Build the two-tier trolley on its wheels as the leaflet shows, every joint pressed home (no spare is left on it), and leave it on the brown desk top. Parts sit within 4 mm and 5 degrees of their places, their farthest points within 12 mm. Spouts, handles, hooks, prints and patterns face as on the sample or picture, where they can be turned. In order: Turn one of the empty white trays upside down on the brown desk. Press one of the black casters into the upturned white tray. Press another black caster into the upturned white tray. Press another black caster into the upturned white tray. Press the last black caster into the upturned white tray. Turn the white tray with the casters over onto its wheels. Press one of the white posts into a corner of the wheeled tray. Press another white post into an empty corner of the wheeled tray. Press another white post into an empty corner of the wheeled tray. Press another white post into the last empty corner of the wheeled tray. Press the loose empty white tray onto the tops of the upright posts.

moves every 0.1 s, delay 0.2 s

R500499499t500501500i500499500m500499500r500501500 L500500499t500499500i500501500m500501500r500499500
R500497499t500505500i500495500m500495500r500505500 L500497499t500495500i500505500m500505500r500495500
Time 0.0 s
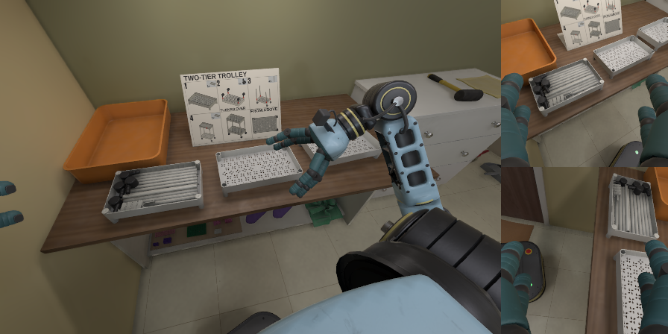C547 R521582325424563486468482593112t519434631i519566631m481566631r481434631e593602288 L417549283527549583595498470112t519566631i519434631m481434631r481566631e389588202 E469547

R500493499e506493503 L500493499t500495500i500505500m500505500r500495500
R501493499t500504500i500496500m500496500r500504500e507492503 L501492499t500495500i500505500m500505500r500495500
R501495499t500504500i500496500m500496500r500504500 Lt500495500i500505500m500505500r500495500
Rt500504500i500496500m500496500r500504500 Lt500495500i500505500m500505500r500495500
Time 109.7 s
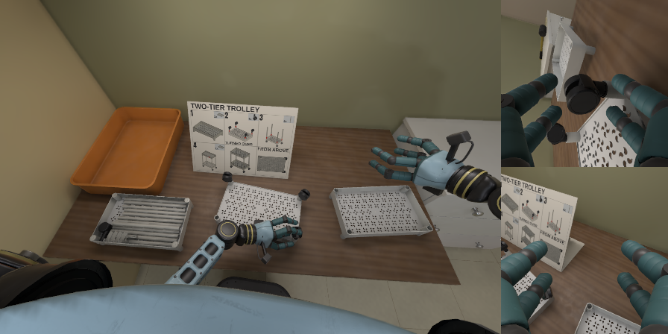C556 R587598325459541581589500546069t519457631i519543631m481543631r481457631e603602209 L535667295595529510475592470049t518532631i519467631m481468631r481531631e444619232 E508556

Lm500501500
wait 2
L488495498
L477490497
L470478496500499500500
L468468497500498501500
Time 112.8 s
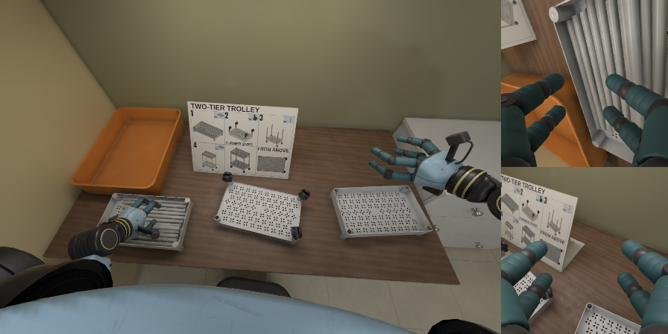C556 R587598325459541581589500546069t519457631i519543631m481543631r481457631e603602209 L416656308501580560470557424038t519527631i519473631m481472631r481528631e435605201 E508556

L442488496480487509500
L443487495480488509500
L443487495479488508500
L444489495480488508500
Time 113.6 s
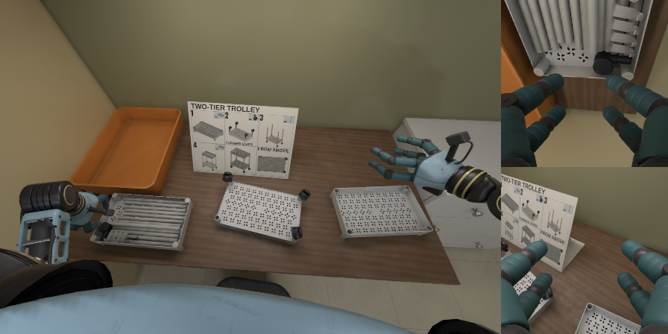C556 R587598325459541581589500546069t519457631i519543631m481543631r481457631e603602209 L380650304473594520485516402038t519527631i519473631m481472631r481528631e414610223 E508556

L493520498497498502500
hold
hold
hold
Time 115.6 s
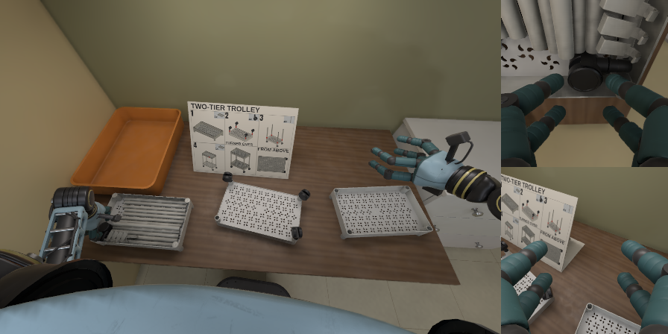C556 R587598325459541581589500545069t519457631i519543631m481543631r481457631e603602209 L369671302466594499493497400038t519527631i519473631m481472631r481528631e412611230 E508556

L502500529
L502499534
L503499533
L502499529
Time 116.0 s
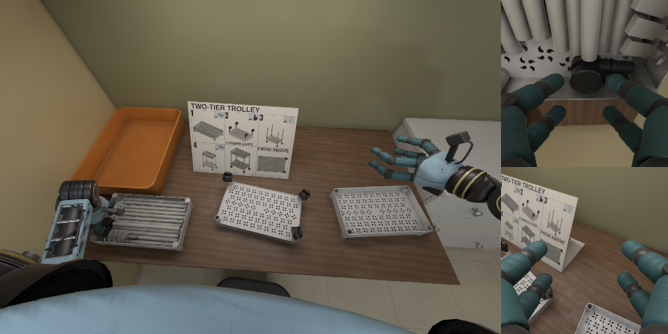C556 R587598325459541581589500545069t519457631i519543631m481543631r481457631e603602209 L369672309466594499493497400038t519527631i519473631m481472631r481528631e412612235 E508556

L502499519
L501498509
L501491502501500498500
L502485499500500496500
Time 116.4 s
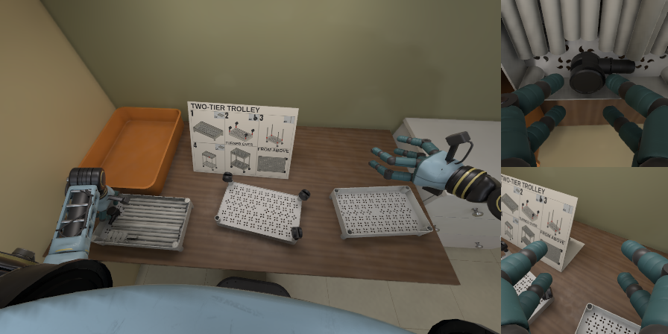C556 R587598325459542581589500545069t519457631i519543631m481543631r481457631e603602209 L370672318466594499493497400038t519527631i519473631m481472631r481528631e411612245 E508556

L505484498500500490500
L508487497500500484500
L510489496500500480500
L511490496500500479500
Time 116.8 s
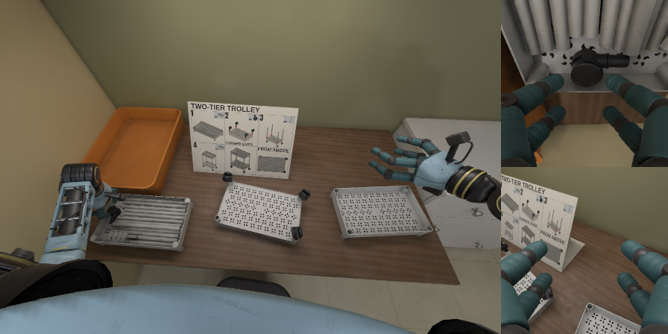C556 R587598325459541581589500545069t519457631i519543631m481543631r481457631e603602209 L371668318472596499493497400038t519527631i519473631m481472631r481528631e410611245 E508556

L510491497500500482500
L508493498501500485500
L505496498
hold
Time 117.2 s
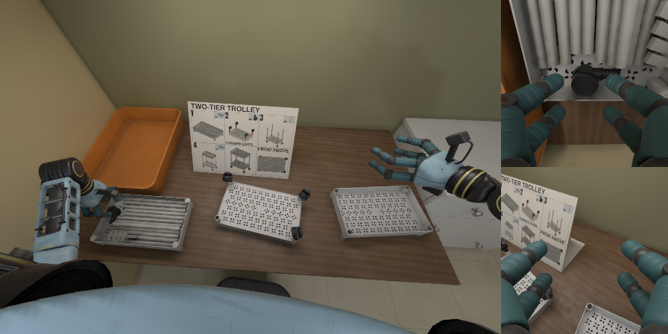C556 R587598325459541581589500546069t519457631i519543631m481543631r481457631e604602209 L375665317494600500493499400038t519527631i519473631m481472631r481528631e410611247 E508556

hold
hold
L500507499i500501500m500501500r500499500
L500515499499499500500t500496499i500506499m500507499r500494499
L500521499t500499500i500501500m500501500r500499500
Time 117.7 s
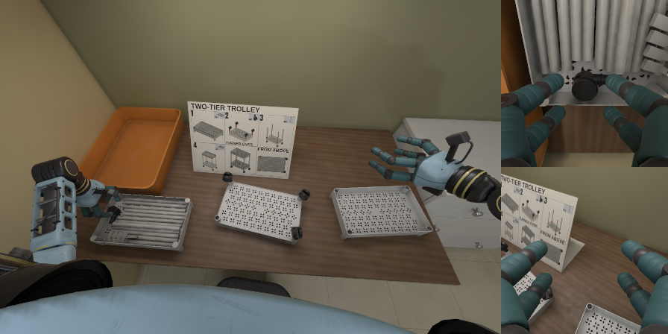C556 R587598325459541581589500545069t519457631i519543631m481543631r481457631e603602209 L376664317500600500493500400038t519527631i519473631m481472631r481528631e409611248 E508556

L500521499t500495500i500506499m500507499r500493499
L500520499t500501500i500498500m500498500r500501500
L500517498t500501500
L500511498i500497501
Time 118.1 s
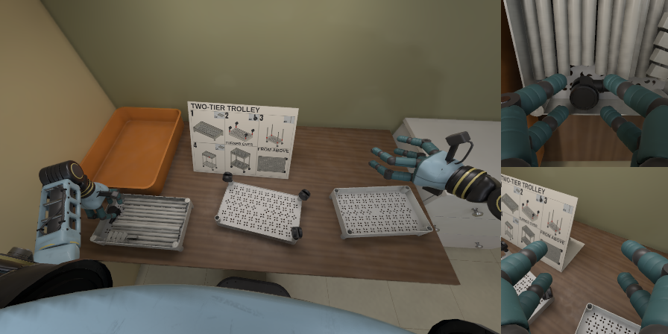C556 R587598325459541581589500545069t519457631i519543631m481543631r481457631e604602209 L376670317500600499494499400033t519525631i519476630m481476631r481524631e410611249 E508556

hold
L500502499
Lt500496500i500505500m500504500r500496500
hold
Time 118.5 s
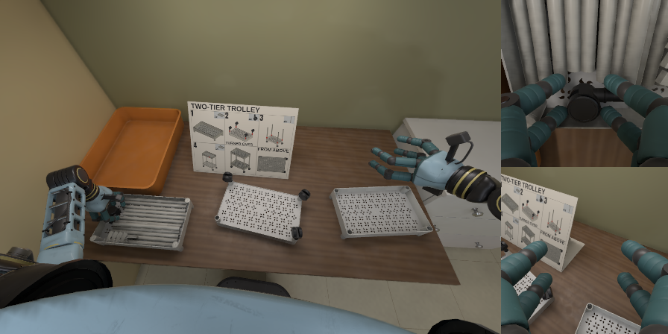C556 R587598325459541581589500546069t519457631i519543631m481543631r481457631e603602209 L376674317500600499494499400035t519526631i519474631m481474631r481525631e411611249 E508556

Lt500496500i500505500m500504500
Lt500496500i500505500m500504500r500496500
Lt500496500i500505500m500504500r500496500
Lt500496500i500505500m500504500
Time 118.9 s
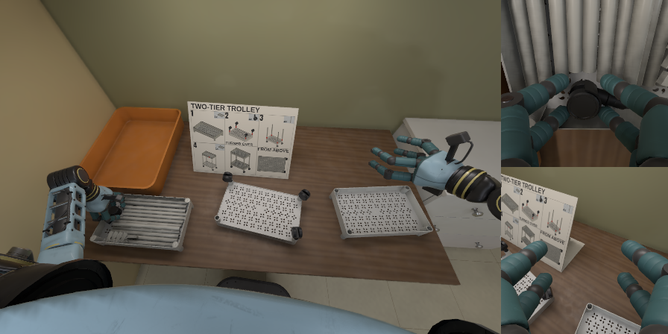C556 R587598325459541581589500545069t519457631i519543631m481543631r481457631e603602209 L376675317500600499494499400027t519522631i519478631m481477631r481522631e411611249 E508556

Lt500496500i500505500m500504500r500496500
Lt500496500i500505500m500504500r500496500
Lt500496500i500505500m500504500
Lt500496500i500501500m500499500r500501500
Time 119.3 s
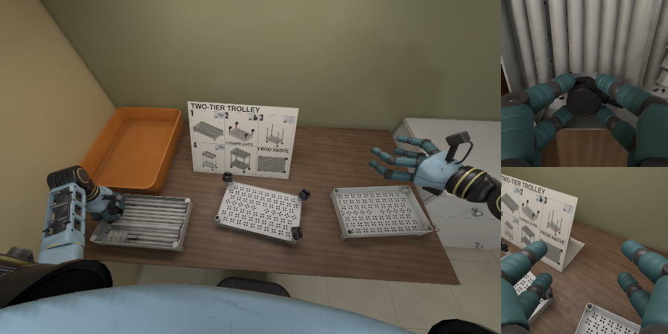C556 R587598325459541581589500545069t519457631i519543631m481543631r481457631e604602209 L376675317500600499494499400017t519517631i519484631m481481631r481518631e411611249 E508556

Lt500495498i500509496m500509497r500491497
Lt500484492i500526485m500527486r500473486
Lt500475485i500538473m500541473r500459473
Lt500475484i500537472m500542469r500458469
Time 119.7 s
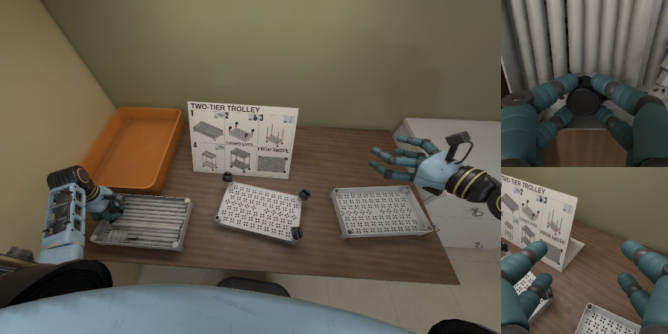C556 R587598325459541581589500545069t519457631i519543631m481543631r481457631e603602209 L376675317500600499494499400010t519513631i519487631m481483631r481517631e411611249 E508556

L500498499t499479487m500540471r500459471
L500494499t498483489i500530476r500458470
L500488499
L500480499
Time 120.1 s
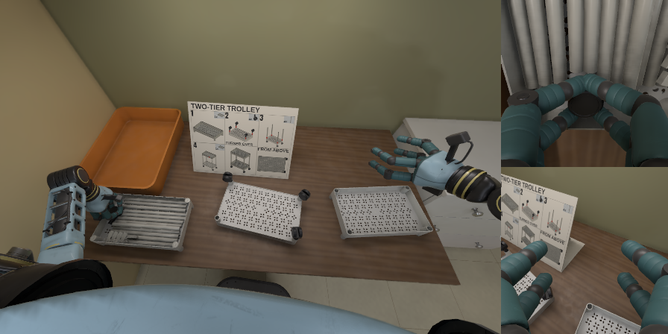C556 R587598325459541581589500545069t519457631i519543631m481543631r481457631e604602209 L376675317500600499494499400000t521505626i519496627m481487630r481516630e411611249 E508556

L500474500i500531475e499500499
L500471500
L500473500
L500481499
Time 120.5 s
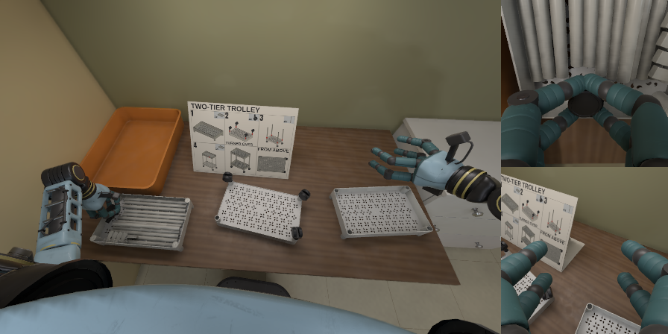C556 R587598325459541581589500545069t519457631i519543631m481543631r481457631e604602209 L376669317500600499494499400000t521505626i519496627m481487630r481516630e410611248 E508556

hold
hold
L500499499
hold
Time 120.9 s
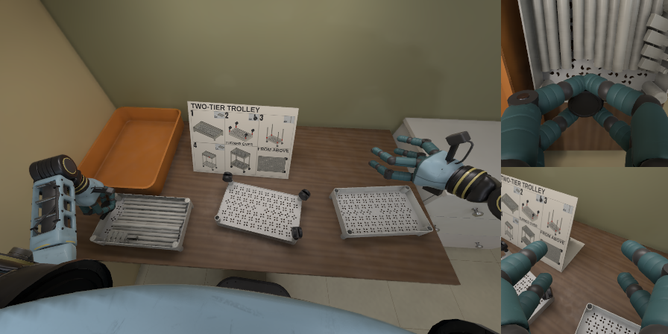C556 R587598325459541581589500545069t519457631i519543631m481543631r481457631e604602209 L376662317500600500494500400000t521505626i519496627m481487630r481516630e409611248 E508556

hold
L501488499501499500500
L504477500501498502500
L512473503503495506500
L520477507504491511500
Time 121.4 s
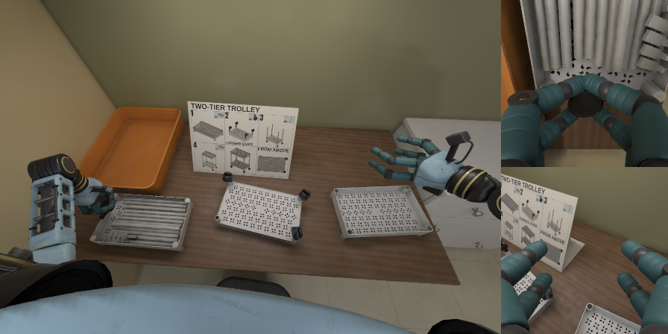C556 R587598325459541581589500545069t519457631i519543631m481543631r481457631e604602209 L376660317500600500494500400000t521505626i519496627m481487630r481516630e409611248 E508556

L527484509506488515500
L529489510506487517500
L530492511507487517500
L530493511507487517500
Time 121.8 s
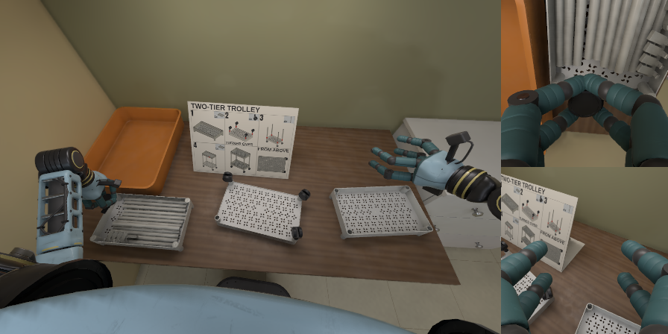C556 R587598325459541581589500545069t519457631i519543631m481543631r481457631e604602209 L382653319487599504504504400000t521505626i519496627m481487630r481516630e412612246 E508556

L531493511508486517500
L531493511508486517500
L532493512508487516500
L533493511509488516500
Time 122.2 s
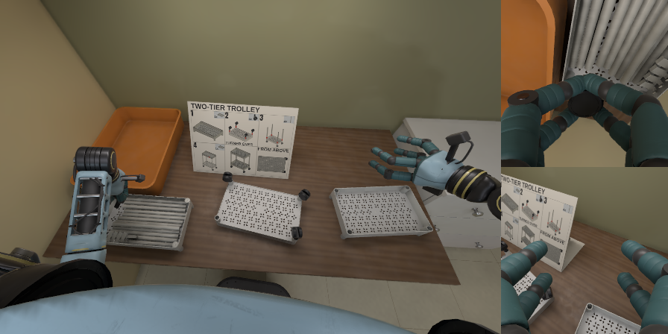C556 R587598325459541581589500545069t519457631i519543631m481543631r481457631e603602209 L392651323466594508518514403000t521505626i519496627m481487630r481516630e419615245 E508556

L535493511510489516500
L538494510512490516500
L541495509514492516500
L543496508516494515500
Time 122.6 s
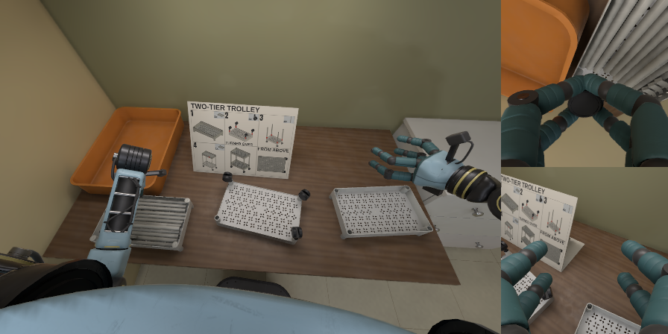C556 R587598325459541581589500545069t519457631i519543631m481543631r481457631e603602209 L403648327448585511527529408000t521505626i519496627m481487630r481516630e425617247 E508556

L545496507517496514500
L546497506518499513500
L546498505519501512500
L546499504520504511500
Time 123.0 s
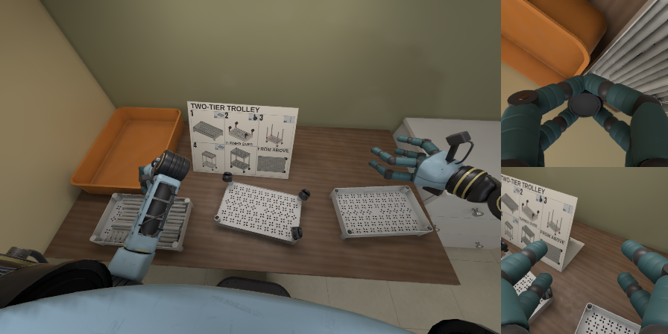C556 R587598325459541581589500545069t519457631i519543631m481543631r481457631e603602209 L417647331433571520527549417000t521505626i519496627m481487630r481516630e433619247 E508556

L545499502520506509500
L545500500520507508500
L544501498520509506500
L544502495520510503500
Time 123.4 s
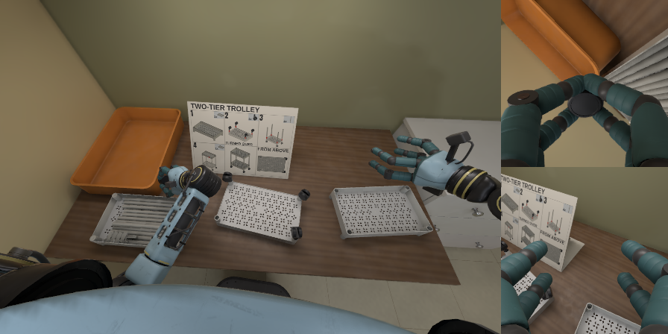C556 R587598325459541581589500545069t519457631i519543631m481543631r481457631e603602209 L430646333426557535518567428000t521505626i519496627m481487630r481516630e438620244 E508556

L542504491519513500500e495499485
L539505487517514497500
L533506483515516494500
L528506480512517491500
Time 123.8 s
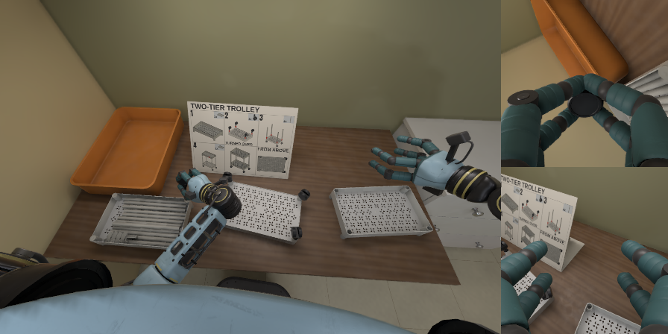C556 R587598325459541581589500545069t519457631i519543631m481543631r481457631e603602209 L445646332428543555507583444000t521505626i519496627m481487630r481516630e439620240 E508556

L522506478509517488500
L518506477506517487500
L514507476505517486500
L512507476504518485500
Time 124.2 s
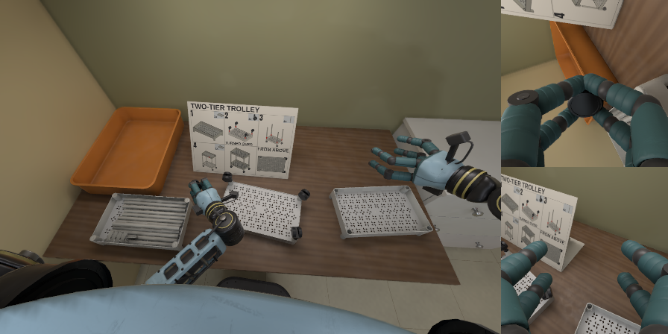C556 R587598325459541581589500546069t519457631i519543631m481543631r481457631e603602209 L457648326446539575506590457000t521505626i519496627m481487630r481516630e433618233 E508556

L511507475504518485500
L512507475503518485500
L512507476503517485500
L512507476503517485500
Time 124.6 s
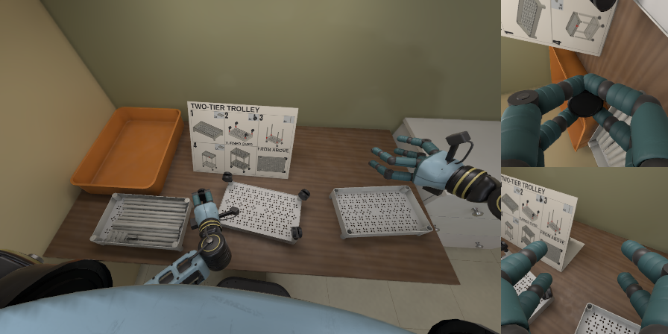C556 R587598325458541581589500546069t519457631i519543631m481543631r481457631e603602209 L462650319467542584512591460000t521505626i519496627m481487630r481516630e422614225 E508556

L511508478503516486500
L510511480503515487500
L507516489502511491500
L505520497501508494500
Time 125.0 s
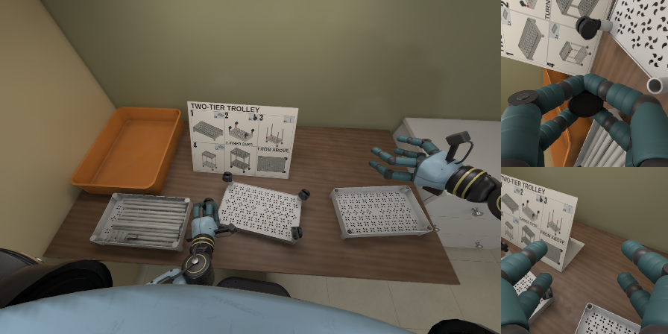C556 R587598325459541581589500546069t519457631i519543631m481543631r481457631e603602209 L467653311494542591520589460000t521505626i519496627m481487630r481516630e411607222 E508556

L502516502
L501510502
hold
hold
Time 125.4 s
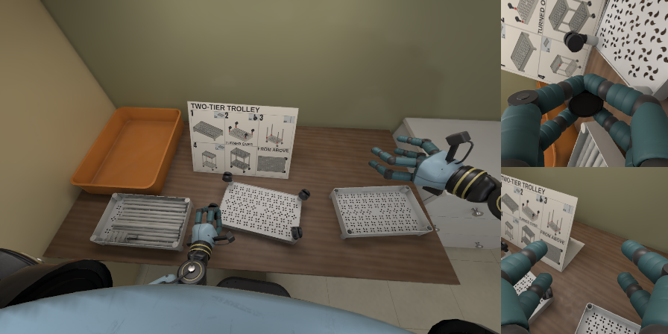C556 R587598325459541581589500545069t519457631i519543631m481543631r481457631e603602209 L469659309505541591523588459000t521505626i519496627m481487630r481516630e407606223 E508556

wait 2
L498501502
L497503504e499501506
L497504504
L498505502
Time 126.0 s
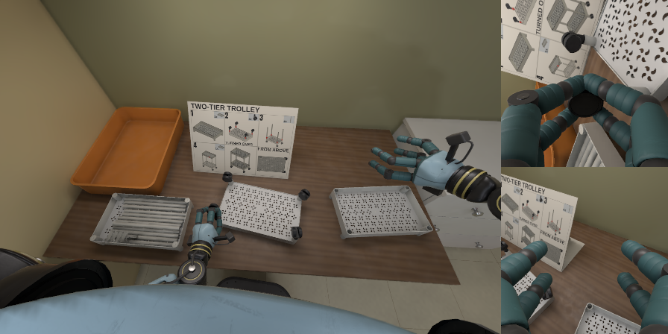C556 R587598325459541581589500545069t519457631i519543631m481543631r481457631e603602209 L470659310505541591523588459000t521505626i519496627m481487630r481516630e407606223 E508556

L499504502
L499504502
L499503503
L499503503
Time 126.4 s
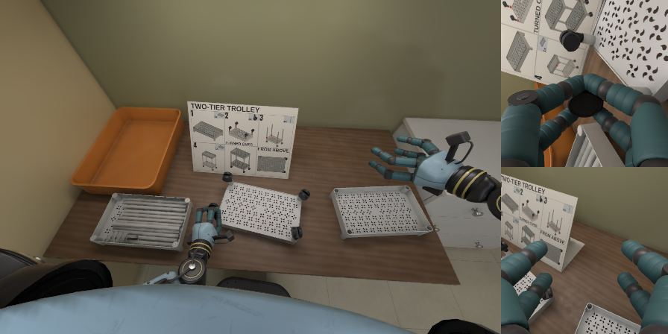C556 R587598325459541581589500545069t519457631i519543631m481543631r481457631e603602209 L469661311505541591523588459000t521505626i519496627m481487630r481516630e407606224 E508556

L500502503502500499500
L500502502505500499500
L499502500510499499500
L499503497514499499500
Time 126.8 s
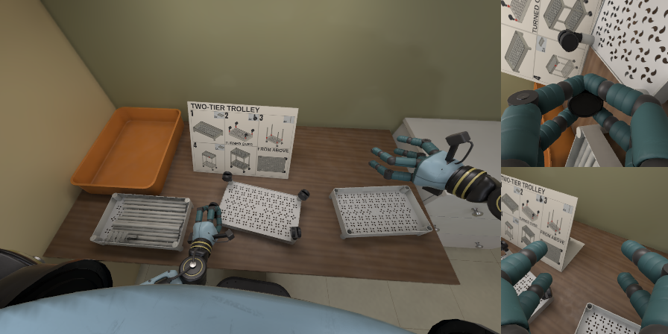C556 R587598325459541581589500545069t519457631i519543631m481543631r481457631e603602209 L469662312505541591523588459000t521505626i519496627m481487630r481516630e407607225 E508556

L499503494517500499500
L500504492519500499500
L499504491520500499500
L500505491519500499500
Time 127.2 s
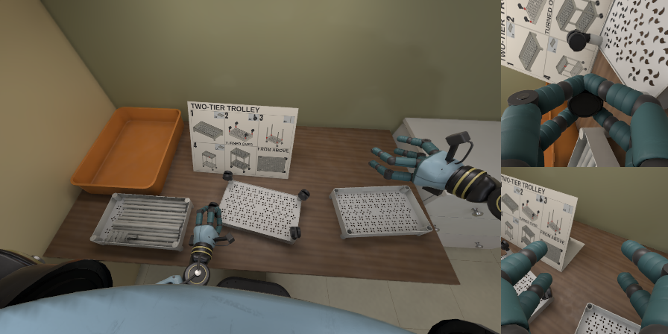C556 R587598325459541581589500545069t519457631i519543631m481543631r481457631e603602209 L469662312505528596524593472000t521505626i519496627m481487630r481516630e409608226 E508556

L500505492515501499500
L500504493512501499500
hold
hold
